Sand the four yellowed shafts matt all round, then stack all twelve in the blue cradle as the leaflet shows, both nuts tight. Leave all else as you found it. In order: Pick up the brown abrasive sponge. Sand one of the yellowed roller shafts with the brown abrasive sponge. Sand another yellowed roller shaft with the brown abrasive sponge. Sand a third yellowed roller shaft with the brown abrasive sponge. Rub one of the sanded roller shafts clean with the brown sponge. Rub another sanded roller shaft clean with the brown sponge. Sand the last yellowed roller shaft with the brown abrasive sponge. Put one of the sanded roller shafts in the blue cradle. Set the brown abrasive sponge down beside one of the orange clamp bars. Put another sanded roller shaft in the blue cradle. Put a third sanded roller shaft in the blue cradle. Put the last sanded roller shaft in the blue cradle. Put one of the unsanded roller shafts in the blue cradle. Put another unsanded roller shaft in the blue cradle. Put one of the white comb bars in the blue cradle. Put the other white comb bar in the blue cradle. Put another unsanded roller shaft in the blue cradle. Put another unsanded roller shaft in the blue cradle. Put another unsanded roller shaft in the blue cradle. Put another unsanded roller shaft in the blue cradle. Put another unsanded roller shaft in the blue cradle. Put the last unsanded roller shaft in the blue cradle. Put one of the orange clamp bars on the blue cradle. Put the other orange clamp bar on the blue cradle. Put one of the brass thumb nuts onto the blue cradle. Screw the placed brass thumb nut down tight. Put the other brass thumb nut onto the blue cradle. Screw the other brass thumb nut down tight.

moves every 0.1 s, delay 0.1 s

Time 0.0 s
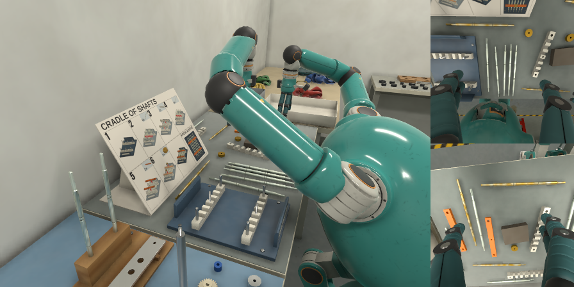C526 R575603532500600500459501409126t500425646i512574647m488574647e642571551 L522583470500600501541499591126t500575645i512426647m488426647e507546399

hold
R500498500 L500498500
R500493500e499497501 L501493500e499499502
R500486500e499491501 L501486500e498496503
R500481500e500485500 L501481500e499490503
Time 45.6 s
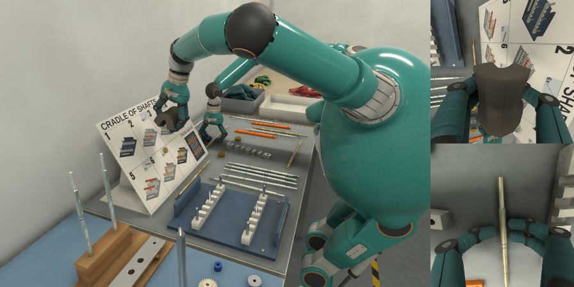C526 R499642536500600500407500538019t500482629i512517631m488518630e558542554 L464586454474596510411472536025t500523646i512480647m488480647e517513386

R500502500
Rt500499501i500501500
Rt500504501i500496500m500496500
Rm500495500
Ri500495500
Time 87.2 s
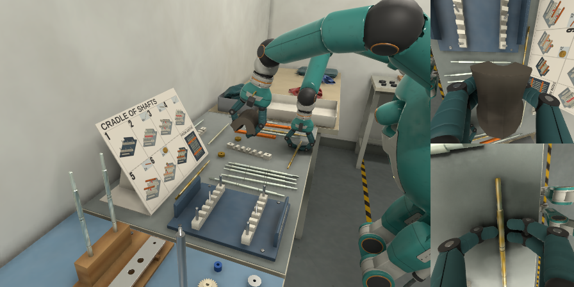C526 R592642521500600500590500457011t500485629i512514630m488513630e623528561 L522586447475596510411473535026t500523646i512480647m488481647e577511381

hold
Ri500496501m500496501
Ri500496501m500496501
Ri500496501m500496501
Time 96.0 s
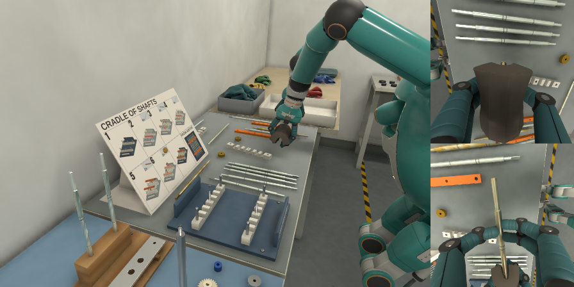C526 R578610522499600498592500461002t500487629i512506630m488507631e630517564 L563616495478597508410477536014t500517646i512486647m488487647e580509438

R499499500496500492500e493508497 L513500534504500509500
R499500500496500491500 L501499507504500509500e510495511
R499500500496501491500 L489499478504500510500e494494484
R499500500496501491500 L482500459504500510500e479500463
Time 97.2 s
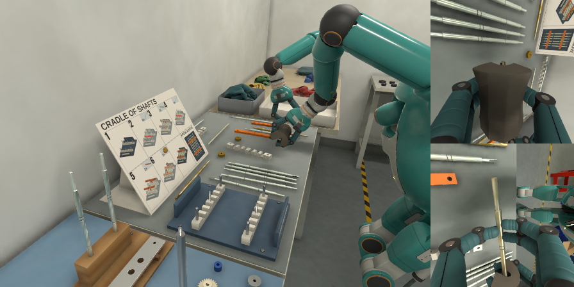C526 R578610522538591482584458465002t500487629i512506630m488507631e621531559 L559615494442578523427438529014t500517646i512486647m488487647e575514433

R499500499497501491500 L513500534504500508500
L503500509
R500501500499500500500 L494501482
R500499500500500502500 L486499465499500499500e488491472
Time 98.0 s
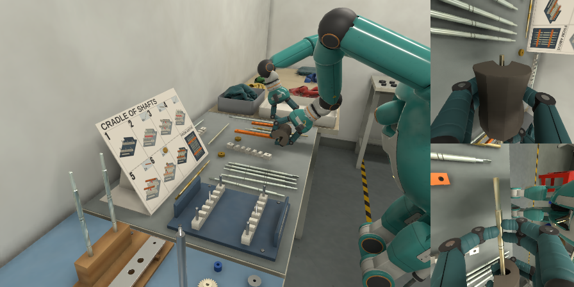C526 R578610522546587480580450466002t500487629i512506630m488506631e618534556 L557614490435572526433430526014t500517646i512486647m488487647e574515432

L483501457499500498500e484512439
R499497500500500502500 L485498464500500499500e491510445
R501500500501500502500 L489501470499500499500e496508458
L493499483e499503475
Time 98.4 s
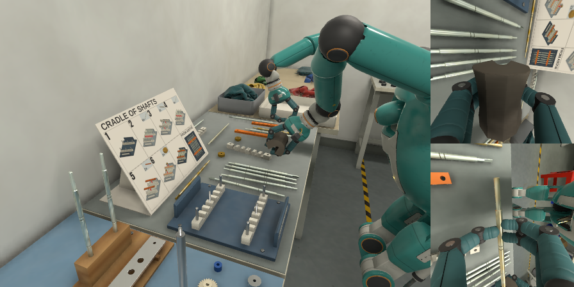C526 R578610522544588480581452466002t500487629i512506630m488506630e619533557 L549615470437574525431433527013t500517646i512486647m488487647e568520403

Le500501493
hold
hold
L501502500500500499500
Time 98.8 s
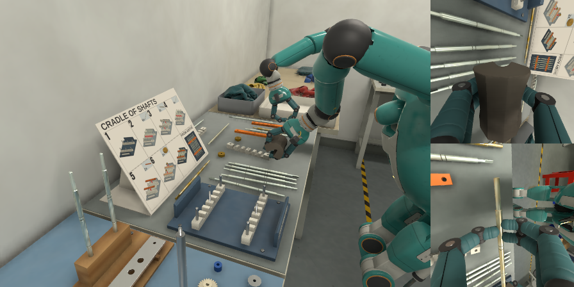C526 R578609522543588481581453465002t500487629i512506630m488506630e619532557 L548614467437574525431433527013t500517646i512486647m488487647e568520401

hold
hold
Rm500482485
hold
R502504500501500503500 L497497498500500499500t500499500i500499500m500499500
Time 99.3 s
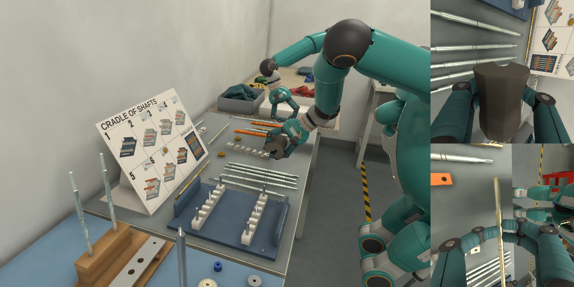C526 R578610522543588481581453465002t500487629i512506630m488506630e619533557 L548615467438574525431433527013t500517646i512486647m488487647e568520401

R507513500503500509500 L492492495499500497500t500508500i500490500m500489500e502499482
R514524501506499515500e516485517 L485485490497500494500t500518500i500480500m500479500e505492474
R521533500509498521500e519480517 L479478485495500491500t500520499i500479499m500478499
R524536499511497524500 L473471483495500489500t500516499i500482499m500482499e515481471
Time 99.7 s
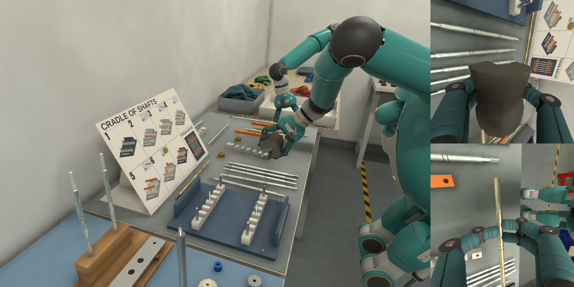C526 R583620522524597490589474463002t500487629i512506630m488506630e625527563 L542609463444580521426440530047t500534646i512469647m488469647e571516392

R521531498508497521500 L468468479495500486500t500510499i500488499m500488499e515486468
R514522498505498515500 L465465476494500485500t500505499i500493499m500493499e513489476
R508512499503499508500 L464464477494500485500
L467465479494500485500t500487499i500510500m500510500
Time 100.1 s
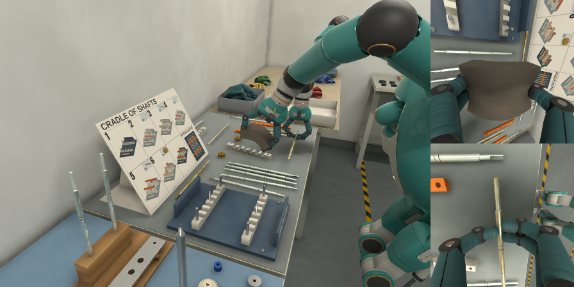C526 R589630522500600500593500464002t500487629i512506630m488506630e627522564 L528594453462591514415460533073t500546645i512455646m488456646e576511381

L476474484496501488500t500473496i500522498m500522498
R500500500 L485484491497501492500t500462491i500531495m500531495
L493493495t500468490i500527494m500527494
Lt500480494i500519496m500518496
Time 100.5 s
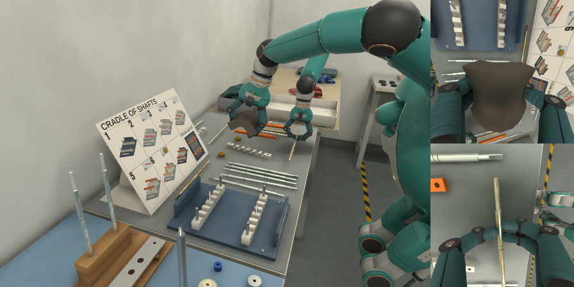C526 R590631522500600500594500465002t500487629i512506630m488506630e627522563 L521586448475596511411472535027t500520641i512476644m488476644e576511381

Lt500494500i500509500m500509500
L500500500t500504505i500501503m500501503
Lt500506505m500498503
Lt500505504i500499502m500498502
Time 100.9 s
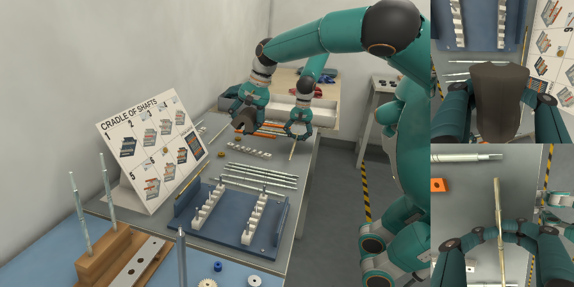C526 R590631522500600500594500465002t500487629i512506630m488506630e627522563 L521586448474596510411472536011t500513641i512485644m488486644e576511382

Li500500501m500499501
Lt500501501i500500501
Li500500501m500499501
R500503500 Lt500500501
R500509500
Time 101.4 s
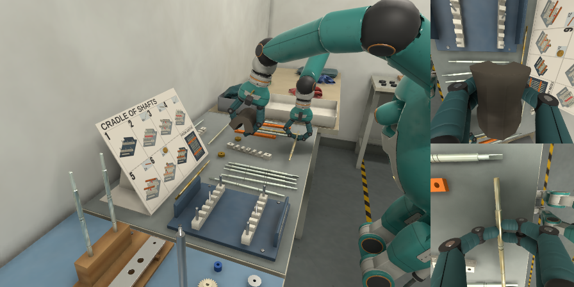C526 R590631522500600500594500465002t500487629i512506630m488506630e627522563 L521586448474596510411472536022t500520645i512481647m488482646e576511382

R500517501 Lt500499500i500501500
R499523502
R499521502
R500516501
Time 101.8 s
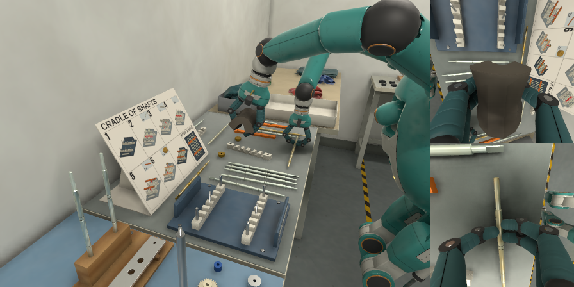C526 R589640523501600500594499465002t500487629i512506630m488506630e624528563 L521586448474596510411472536024t500522646i512481647m488481646e576511382

R500510501
R500506500
R500504500
hold
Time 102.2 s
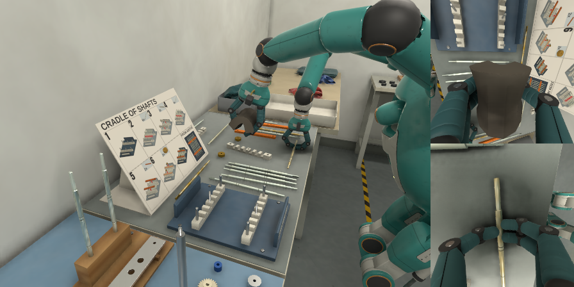C526 R589642523500600500593500464002t500487629i512506630m488506630e624530563 L521586448474596510411472536024t500522646i512480647m488481646e576511382

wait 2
R500504500t500515492i500488493m500485488
Rt500506497i500495497m500493495
Rt500499500i500500501m500500501
Rt500498500i500501500m500502500
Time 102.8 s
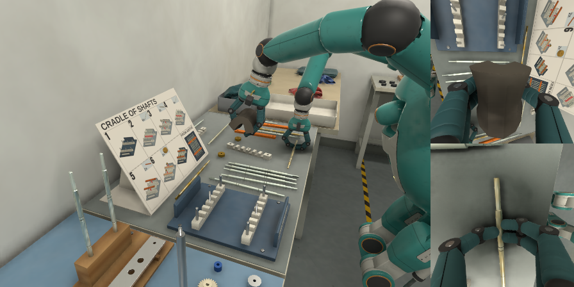C526 R589642523500600500593500464003t500486629i512506630m488506629e624530563 L521586448474596510411472536024t500522646i512480647m488481646e576511382

Rt500497500i500503500m500503500
Rt500496500i500504500m500504500
Rt500494501i500511501m500510501
Rt500493502i500513502m500512502
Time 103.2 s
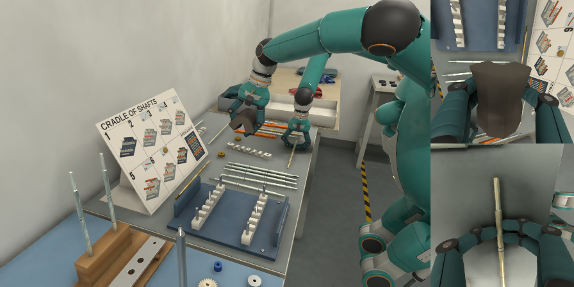C526 R589642523500600500593500464008t500483628i512508629m488509629e624530563 L521586448474596510411472536024t500522646i512480647m488481646e576511382

Rt500493502i500513502m500512502
Rt500495502i500510502m500510502
Rt500496502i500508502m500508502
Rt500501502i500505502m500505502
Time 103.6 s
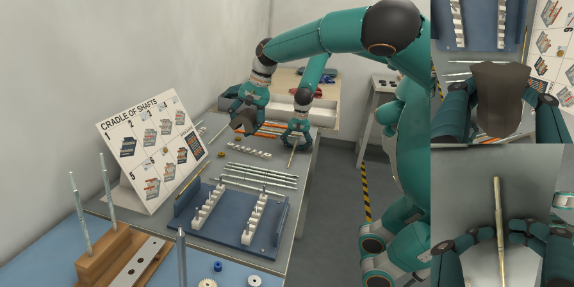C526 R589642522500600500593500464024t500478628i512519629m488519629e624530563 L521586448474596510411472536024t500522646i512480647m488481646e576511382

Rt500505500i500501501m500501501
Rt500509498i500496499m500496499
Rt500513495i500491497m500491497
Rt500514493i500489496m500489496
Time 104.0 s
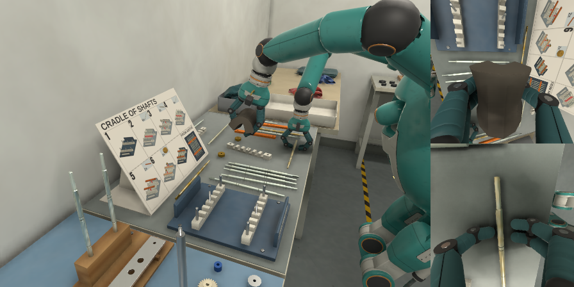C526 R589642522500600500593500464021t500482629i512520629m488520629e624530563 L521586448474596510411472536024t500522646i512480647m488481646e576511382

R500498501t500508496i500493498m500492498
R500492501t500491504i500504504m500504504
R499485499500504500500t500488505i500506505m500506505e503487498
R499481497500510500500t500488505m500507504
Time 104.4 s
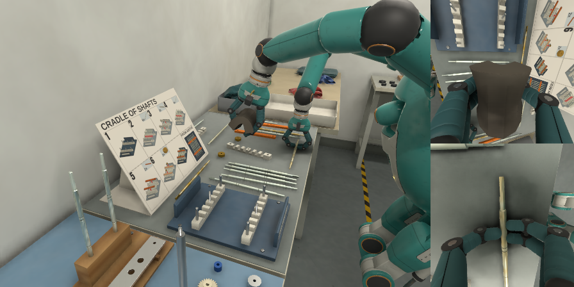C526 R589641523500600500593500464010t500487627i512515629m488514629e624528563 L521586448474596510411472536024t500522646i512480647m488481646e576511382

R499485495500512500500t500495502i500502501m500503501
R500495497500508500500t500501500m500500499
Rt500502499m500499499
hold
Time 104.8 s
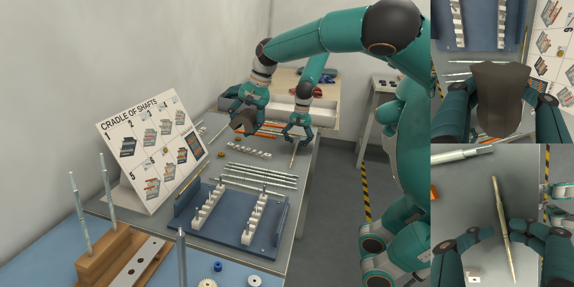C526 R589636521500600500588500452021t500480630i512518631m488518631e625525562 L521586448474596510411472536024t500522646i512480647m488481646e576511382

R500500500500501500500
R498498496500512500500
R496496492500525500500
R495496489499536500500e494493488
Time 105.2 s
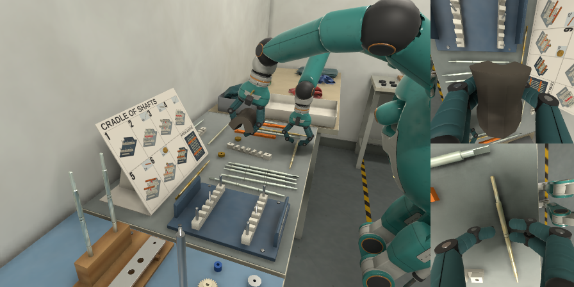C526 R589635521500600500584500446020t500481629i512518631m488518631e625525562 L521586448474596510411472536024t500522646i512480647m488481646e576511382

R495497487499542500500
R494497487500544500500
R494497486499544500500e492493483
R494497486499544501500e493492483
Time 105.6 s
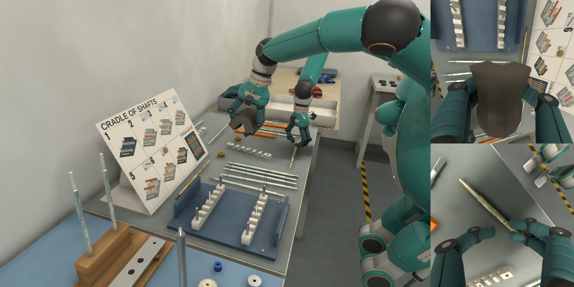C526 R586634515501600500531500405020t500481629i512518631m488518631e621522554 L521586448474596510411472536024t500522646i512480647m488481646e576511382

R495497487500544501500e493494483
R495498487499545500500e495500491
R494497487499545500500e495501491
R494497486499545500500
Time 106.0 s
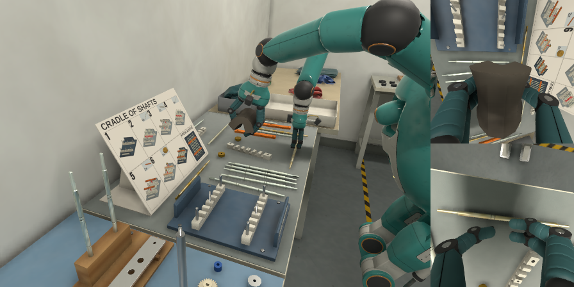C526 R584633509500600500466500406020t500481629i512518631m488518631e618521549 L521586448474596510411472536024t500522646i512480647m488481646e576511382

R494496486500544501500
R495498487499544500500e494493479
R494497487499544500500e495492479
R494497487499544501500e496498487
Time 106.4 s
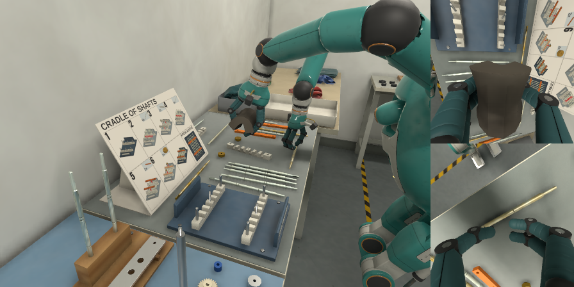C526 R582632504500600500420500441020t500481629i512518631m488518631e616518542 L521586448474596510411472536024t500522646i512480647m488481646e576511382

R495497487499544501500e497498489
R495498487499543500500
R494497487499541500500
R496498490500532500500
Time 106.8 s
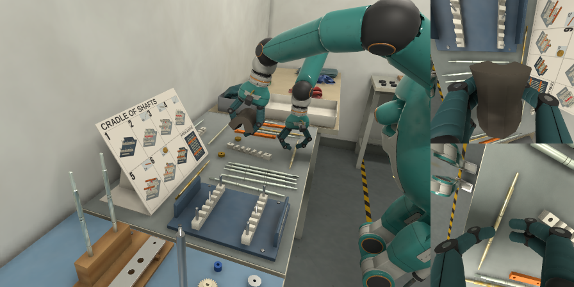C526 R580630498500600500400500502020t500481629i512518631m488518631e615517536 L521586448474596510411472536024t500522646i512480647m488481646e576511382

R497498494500521500500
R499499498500511500500
hold
R500500500
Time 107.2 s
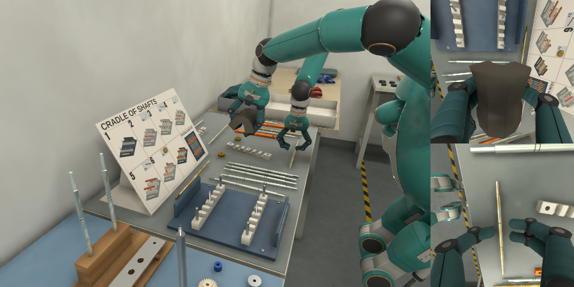C526 R579630495501600500407500536020t500481629i512518631m488518631e614516531 L521586448474596510411472536024t500522646i512480647m488481646e576511382

hold
hold
R501504500
R502510500500499500500
R503518500e495514503
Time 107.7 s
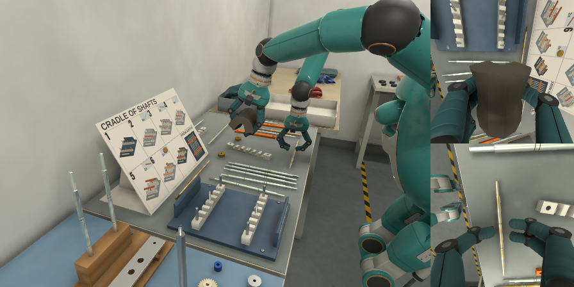C526 R579632495501600500407500536020t500481629i512518631m488518631e614517531 L521586448474596510411472536024t500522646i512480647m488481646e576511382

R503523500500499501500e494517503
R503523501e494519504
R502519501500499500500e495518505
R501514500
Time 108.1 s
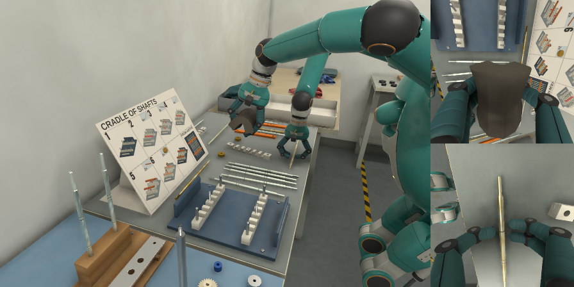C526 R580640495500600500406500535020t500481629i512518631m488518631e612523532 L521586448474596510411472536024t500522646i512480647m488481646e576511382

R501510500
R500504500
Rt500504501i500495500m500495500
hold
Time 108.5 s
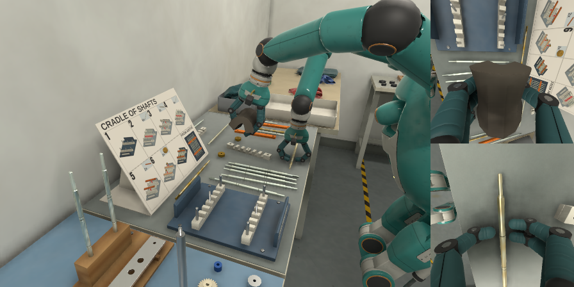C526 R580643495500600500406500535019t500481629i512517630m488517630e611526533 L521586448474596510411472536024t500522646i512480647m488481646e576511382

hold
Rt500503501i500496501m500496501
Ri500496501m500496501
Rt500502501i500495501m500496501
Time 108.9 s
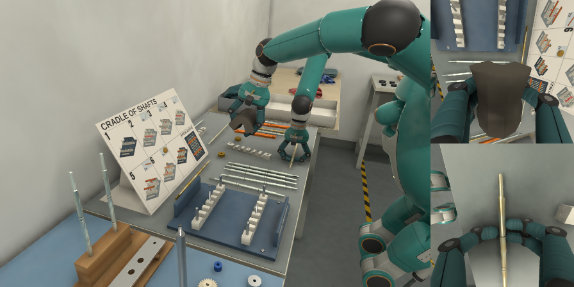C526 R580642495500600500406500535009t500486629i512512630m488512630e611526533 L521586448474596510411472536024t500522646i512480647m488481646e576511382

Rt500503501i500495500m500495500
Rt500499501i500501500m500495500
R501504500t500502499i500497499m500498499
Rt500509494i500492495m500493495
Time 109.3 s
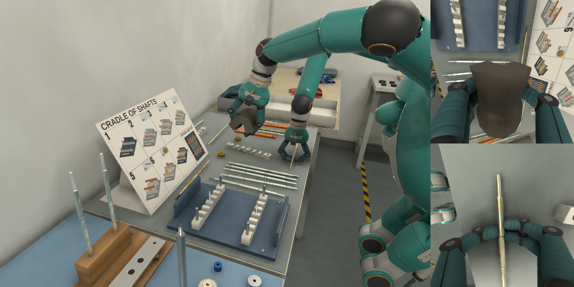C526 R580642495500600500406500535006t500486629i512510630m488509631e611526533 L521586448474596510411472536024t500522646i512480647m488481646e576511382

Rt500516489i500486492m500488492
Rt500517488i500486491m500486491
Rt500517489i500485492m500486492
Rt500516490
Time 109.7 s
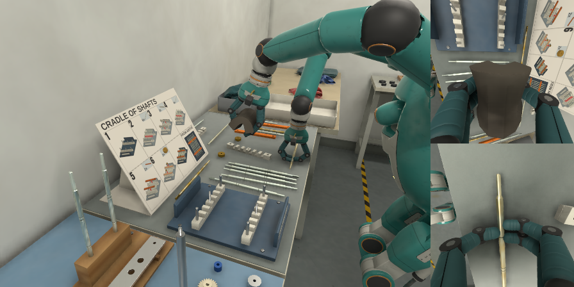C526 R580643495500600500406500535003t500489627i512508629m488508629e611527533 L521586448474596510411472536024t500522646i512480647m488481646e576511382

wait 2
R501500500
R501495500
R501486500
R500475500
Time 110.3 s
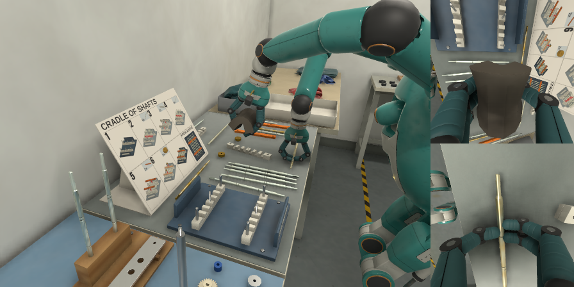C526 R580640495500600500406500535003t500488628i512508630m488508630e611525534 L521586448474596510411472536024t500522646i512480647m488481646e576511382

R500468501500497501500
R500467502501491502500
R500474506502480503500e511480508
R499483509504468505500
